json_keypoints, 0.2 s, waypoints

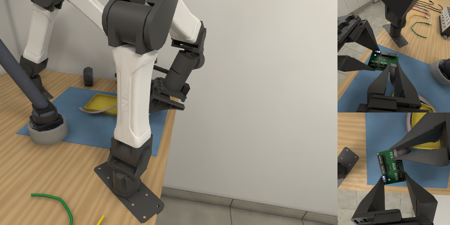R 235 -156 91, -25 24 -94, 64 77 3, 54. L 205 -110 109, -50 -65 -56, -78 62 -3, 16. Camera -154 -595 450, 63 56 -54, 70 -70 10
{"right": {"points": [264.2, -185.5, 204.0, 211.0, -184.8, 90.2, 258.2, -127.6, 92.7]}, "left": {"points": [265.3, -31.2, 177.1, 190.9, -98.6, 108.9, 219.0, -121.0, 109.8]}}

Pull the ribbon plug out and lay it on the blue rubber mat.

{"right": {"points": [264.2, -185.2, 204.3, 212.4, -182.1, 90.6, 256.5, -128.6, 93.2]}, "left": {"points": [260.2, -25.5, 177.2, 191.6, -98.3, 109.1, 216.0, -117.6, 112.3]}}
